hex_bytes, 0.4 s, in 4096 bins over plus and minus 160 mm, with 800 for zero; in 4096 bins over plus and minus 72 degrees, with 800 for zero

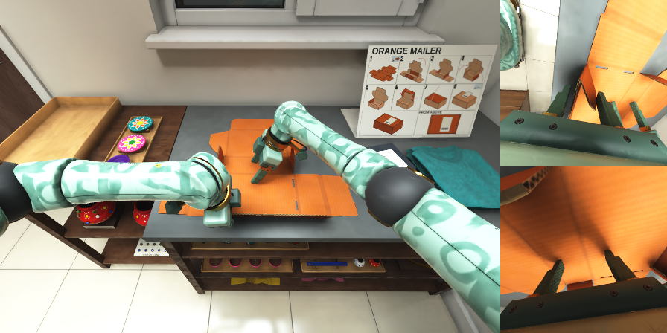R 16 512 448, -41 91 1, -1 0 -100, 75. L -52 477 285, 14 94 30, -3 -30 95, 48. Base. Head 2 48. Camera 1290, 0 74 67, 100 0 0

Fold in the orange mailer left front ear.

80683C74E7FC8167F46A39B98F76BF800800800875800800800800800
